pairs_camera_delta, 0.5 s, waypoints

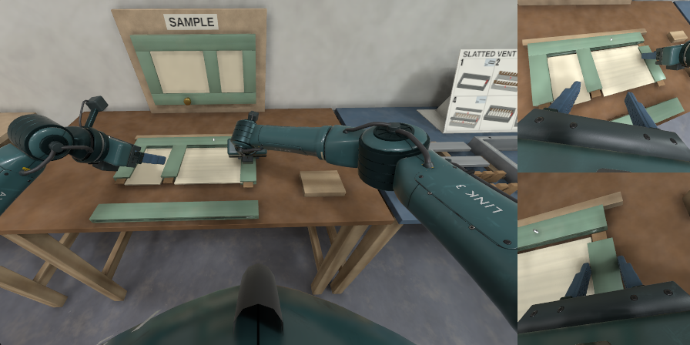R -35 -57 709, -2 15 99, 100 -2 2, 49. L -286 -45 538, 30 5 95, 90 30 -30, 81. Base. Head 0 45. Camera 487, 0 -71 -70

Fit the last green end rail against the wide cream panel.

R: position x=-6 y=-3 z=+5 rotation rx=-0.1 ry=-0.1 rz=-0.1 grip=-10 | L: position x=+0 y=+0 z=+0 | base forward=+0 left=+0 turn_left=+0.0
